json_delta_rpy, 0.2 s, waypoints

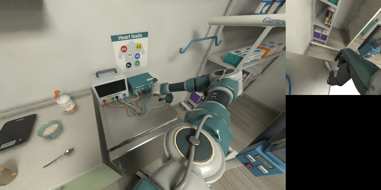R 276 -600 893, 19 -17 -97, -67 -74 0, 23, tips 16 21 106, 17 73 107, 6 43 74, -10 40 66, -22 39 59. Base. Head -53 44. Camera 100 -72 1470, 43 -57 -70, -80 -60 0

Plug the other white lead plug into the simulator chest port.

{"arm": {"position": {"x": 1.7, "y": -16.4, "z": -17.9}, "rotation": {"roll": 0.2, "pitch": -0.2, "yaw": -0.3}, "grip": 0.16, "thumb": {"thumb_x": 1.0, "thumb_y": 5.0, "thumb_z": 0.0}, "index": {"index_x": 1.0, "index_y": -4.9, "index_z": 0.0}, "middle": {"middle_x": -0.2, "middle_y": 0.2, "middle_z": -0.2}, "ring": {"ring_x": 0.0, "ring_y": 0.0, "ring_z": 0.2}, "little": {"little_x": 0.5, "little_y": -0.1, "little_z": 0.2}}, "base": {"forward": 0.2, "left": -0.1, "turn_left": 0.0}}
